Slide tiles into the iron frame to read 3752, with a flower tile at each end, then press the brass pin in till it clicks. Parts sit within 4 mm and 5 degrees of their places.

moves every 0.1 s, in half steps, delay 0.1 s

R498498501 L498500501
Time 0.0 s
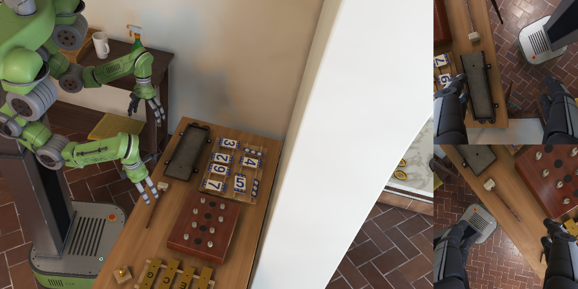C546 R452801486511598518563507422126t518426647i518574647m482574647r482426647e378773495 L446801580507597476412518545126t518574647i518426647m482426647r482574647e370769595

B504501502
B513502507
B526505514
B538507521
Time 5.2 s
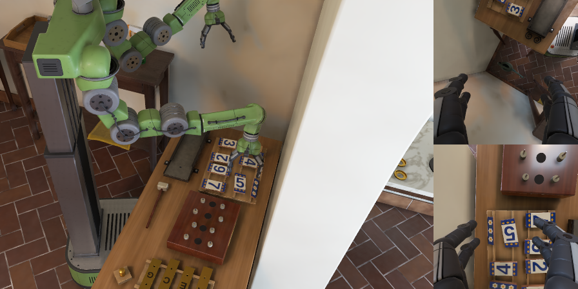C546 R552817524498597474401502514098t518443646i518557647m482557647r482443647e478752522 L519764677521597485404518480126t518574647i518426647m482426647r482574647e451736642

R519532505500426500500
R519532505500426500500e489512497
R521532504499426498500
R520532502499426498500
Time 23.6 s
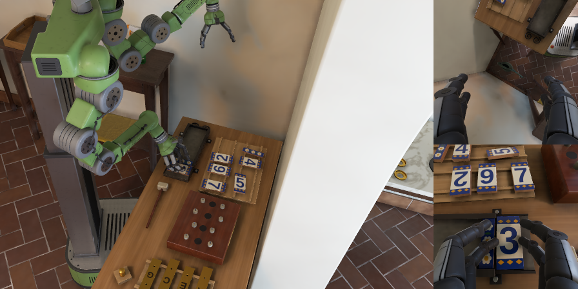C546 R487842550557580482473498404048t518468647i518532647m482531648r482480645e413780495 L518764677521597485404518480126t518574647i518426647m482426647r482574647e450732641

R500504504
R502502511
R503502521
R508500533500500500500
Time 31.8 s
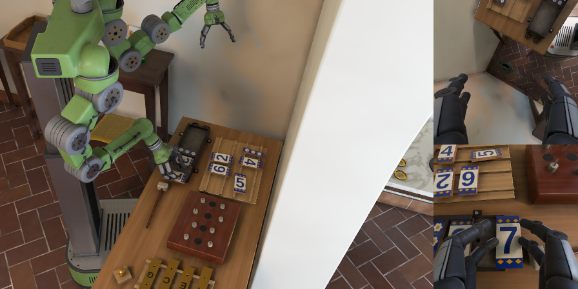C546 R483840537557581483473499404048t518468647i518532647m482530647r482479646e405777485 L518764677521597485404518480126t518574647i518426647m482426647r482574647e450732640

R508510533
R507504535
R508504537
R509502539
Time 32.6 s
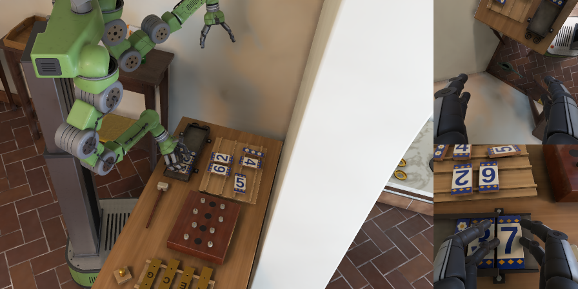C546 R487842553556581482472498404048t518468647i518532647m482532647r482481645e415781498 L518764677521597485404518480126t518574647i518426647m482426647r482574647e450732640

R511500542
R506498529
R502498515
hold
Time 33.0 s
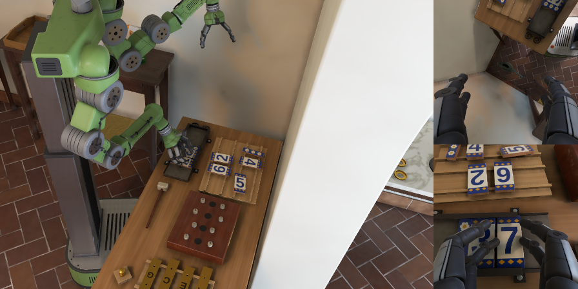C546 R490842562556581482472498404048t518468647i518532647m482532647r482481645e419783505 L518764677521597485404518480126t518574647i518426647m482426647r482574647e450732640

hold
hold
hold
Rm500501499r500496499
Rr500487500
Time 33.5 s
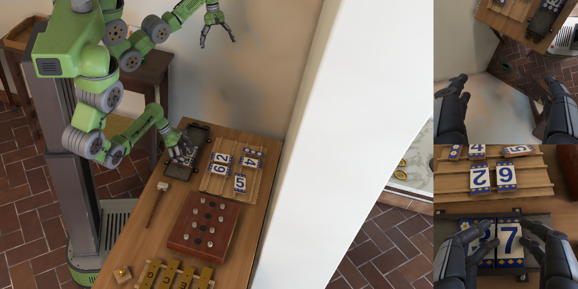C546 R490842563556581483472499404048t518468647i518532647m482532647r482481645e419783506 L518764677521597485404518480126t518574647i518426647m482426647r482574647e450732640

Rm500502499r500488499
Rr500486500
Rm500501500r500484500
R499500498m500499500r500482500
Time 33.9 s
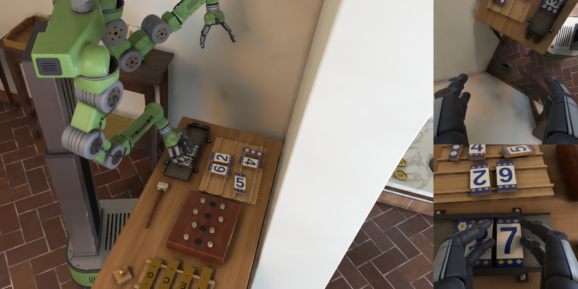C546 R490842563556581483472499404048t518468647i518532647m482533646r482471644e419783506 L518764677521597485404518480126t518574647i518426647m482426647r482574647e450732640

Rr500484501
Rr500492502
Rr500504503
Rr500507503
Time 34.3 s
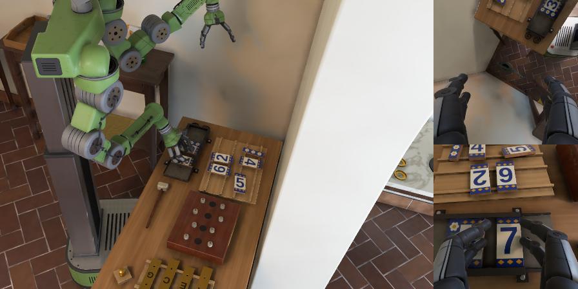C546 R490842563556581483472499404048t518468647i518532647m482533646r482456645e419783506 L518764677521597485404518480126t518574647i518426647m482426647r482574647e450732640

hold
hold
R504484495t500496500i500504500m500504501r500502499e499508498 Le500498500
R511470491500498500500t500490500i500510500m500509501r500496499
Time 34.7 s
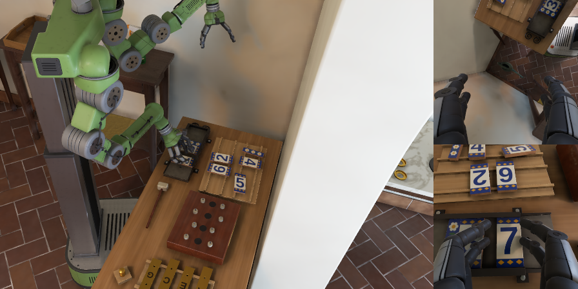C546 R490842563556581483472499404048t518468647i518532647m482533646r482462648e419783506 L518764677521597485404518480126t518574647i518426647m482426647r482574647e450732640

R534460479500496500500t500485500i500515500m500514500r500490499
R560458468503494501500t500483500i500518500m500517500r500484499
R582472458503492501500t500484500i500517500m500517500r500483500
R595488452503490501500
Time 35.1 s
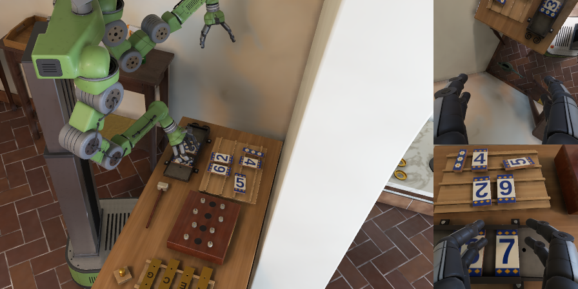C546 R497835559556581485475499403077t518453647i518546647m482545647r482454647e418783505 L518764677521597485404518480126t518574647i518426647m482426647r482574647e450732640

R602498448501490502500r500494500
R604498447503490501500
R604498447502490499500
R601500446502490499500
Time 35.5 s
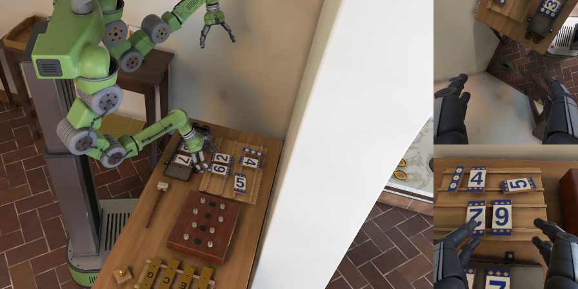C546 R518834550556582490482501402098t518443647i518557647m482557647r482443647e422783509 L518764677521597485404518480126t518574647i518426647m482426647r482574647e450732640

R602498448503490501500
R602500448503490501500
R594508451503490501500
R580516459502492499500
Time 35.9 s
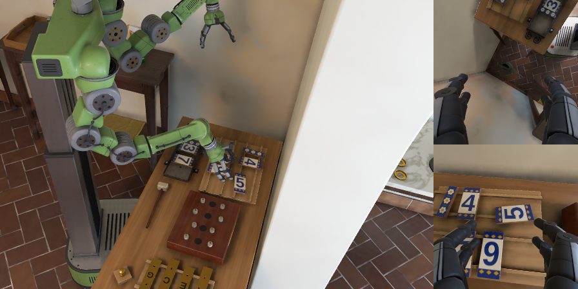C546 R540834539555583496489502401098t518443647i518557647m482557647r482443647e433783513 L518764677521597485404518480126t518574647i518426647m482426647r482574647e450732640

R555518472502494499500
R530516484500496500500
R510510494500498500500
hold
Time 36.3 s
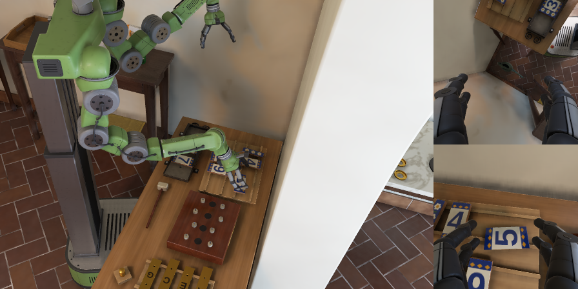C546 R552837533555583499493503400098t518443647i518557647m482557647r482443647e443783514 L519764677521597485404518480126t518574647i518426647m482426647r482574647e450732640

hold
hold
R499510498
R498522497
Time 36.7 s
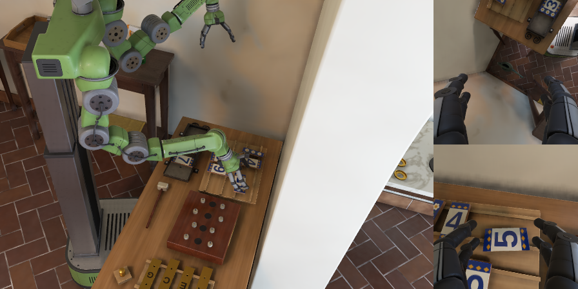C546 R553838533555583499494503400098t518443647i518557647m482557647r482443647e443783514 L518764677521597485404518480126t518574647i518426647m482426647r482574647e450732640

R498526497502500499500
R499520498
R499510498
hold
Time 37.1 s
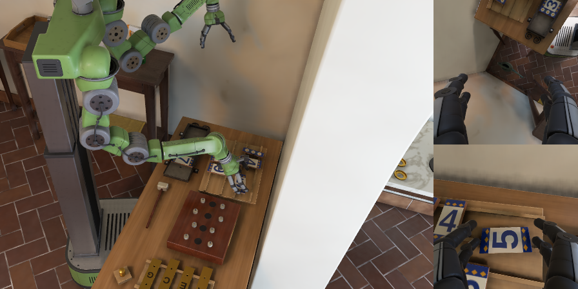C546 R553842533556583499494504400098t518443647i518557647m482557647r482443647e443784514 L518764677521597485404518480126t518574647i518426647m482426647r482574647e450732640

hold
hold
Rm500491500r500510500
Rm500478501r500522501
Rm500479501r500522501
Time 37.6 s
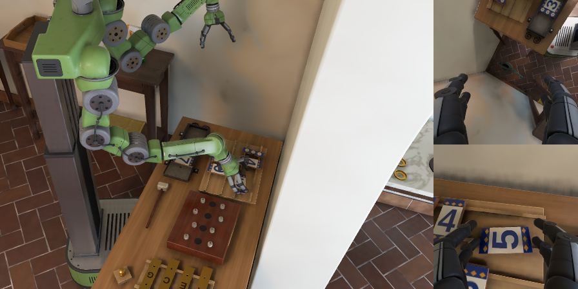C546 R553843533556583500494504400098t518443647i518557647m482556647r482444647e443784514 L518764677521597485404518480126t518574647i518426647m482426647r482574647e450732640

Rm500478499r500522499
Rm500478499r500522499
hold
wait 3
R493490500500502500500
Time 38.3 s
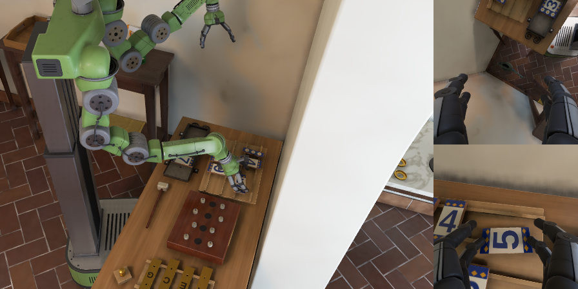C546 R553842533556583500494504400098t518442647i518557647m482548648r482452648e443784514 L518764677521597485404518480126t518574647i518426647m482426647r482574647e450732640

R486474499500508500500
R463456501498528497500
R438450502497548495500
R413464506497562495500
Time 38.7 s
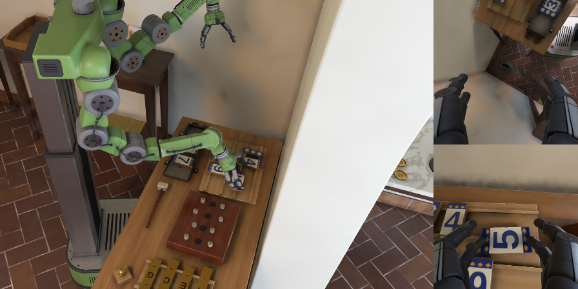C546 R548837533556582492481503402098t518442647i518557647m482548648r482452648e440783514 L519764677521597485404517480126t518574647i518426647m482426647r482574647e450732640

R399480507496570493500
R392494507494574494500
R389498506494576494500
R389500506492576495500
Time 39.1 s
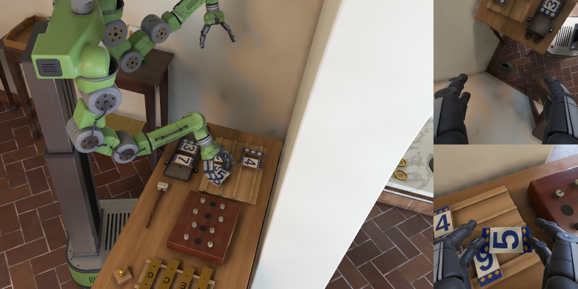C546 R527833534549579463437502422098t518443647i518557647m482548648r482452648e432783515 L518764677521597485404518480126t518574647i518426647m482426647r482574647e450732640

R389500506491576496500
R389500506492576498500
R388500504493576500500
R388500504491574501500
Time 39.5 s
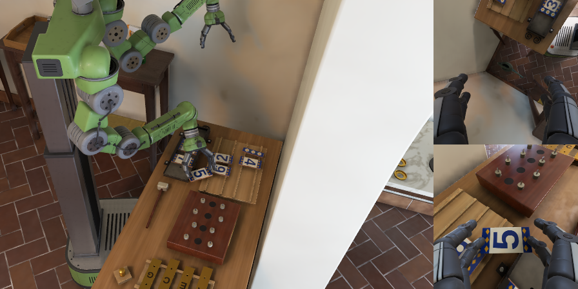C546 R504833534525575439406502465098t518443647i518557647m482548648r482452648e432781519 L519764677521597485404518480126t518574647i518426647m482426647r482574647e450732640

R395502504492572502500
R416512504495564503500
R440520501495554503500
R462524499495540503500
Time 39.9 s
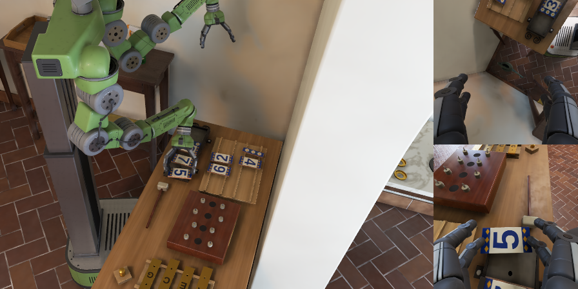C546 R484835535493572431401501511098t518443647i518557647m482548648r482452648e435774523 L518764677521597485404518480126t518574647i518426647m482426647r482574647e450732640

R480522498497526502500
R492512498499514503500
hold
hold
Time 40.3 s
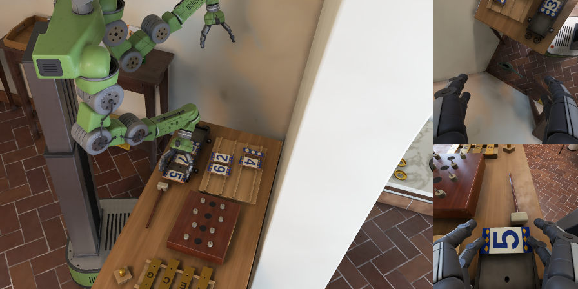C546 R480838535480570432404500527098t518443647i518557647m482548648r482452648e439771526 L519764677521597485404518480126t518574647i518426647m482426647r482574647e450732640

R499508505
R502514511e510502513
R505516520e514498520
R507512526
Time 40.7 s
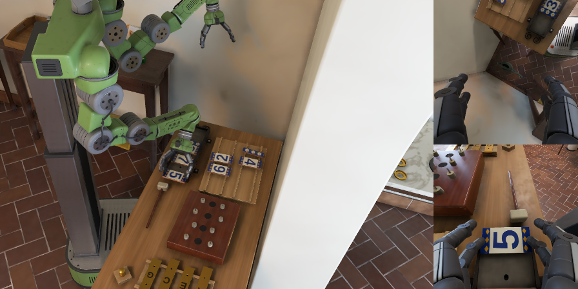C546 R480840537480570432404500527098t518443647i518557647m482548648r482452648e440771527 L518764677521597485404518480126t518574647i518426647m482426647r482574647e450732640

R507508531e518494526
R509502534
R509502539502498499500
R510500540
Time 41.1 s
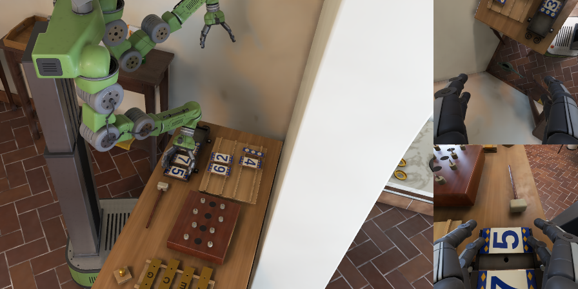C546 R482841544481570432404500527098t518443647i518557647m482548648r482452648e444770533 L518764677521597485404518480126t518574647i518426647m482426647r482574647e450732640

R509500534
R509500530
R504500519
hold
